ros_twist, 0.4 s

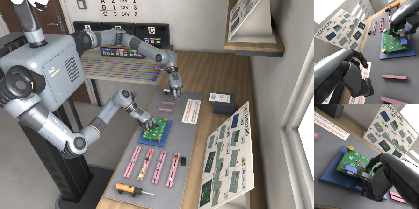R 434 109 837, 11 -1 -99, 96 -25 11, 7, tips 17 29 107, 25 60 109, 6 45 64, -14 42 57. L 537 312 913, 0 0 -100, -55 83 0, 16, tips 17 -23 108, 26 -69 109, 6 -44 75, -13 -40 66. Base. Camera 752 -691 1653, -24 75 -61, 96 26 -6

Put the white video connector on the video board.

right_twist: {linear: {x: 0.000, y: 0.001, z: 0.001}, angular: {x: 0.00, y: 0.00, z: 0.00}}
right_gripper: {position: 0.013}
right_thumb: {thumb_x: -0.001, thumb_y: -0.013, thumb_z: 0.002}
right_index: {index_x: 0.000, index_y: 0.017, index_z: 0.003}
right_middle: {middle_x: 0.000, middle_y: 0.000, middle_z: 0.000}
right_ring: {ring_x: 0.000, ring_y: 0.000, ring_z: 0.000}
left_twist: {linear: {x: 0.000, y: 0.000, z: 0.000}, angular: {x: 0.00, y: 0.00, z: 0.00}}
left_gripper: {position: 0.016}
left_thumb: {thumb_x: 0.000, thumb_y: 0.000, thumb_z: 0.000}
left_index: {index_x: 0.000, index_y: 0.000, index_z: 0.000}
left_middle: {middle_x: 0.000, middle_y: 0.000, middle_z: 0.000}
left_ring: {ring_x: 0.000, ring_y: 0.000, ring_z: 0.000}
cmd_vel: {linear: {x: 0.000, y: 0.000}, angular: {z: 0.000}}
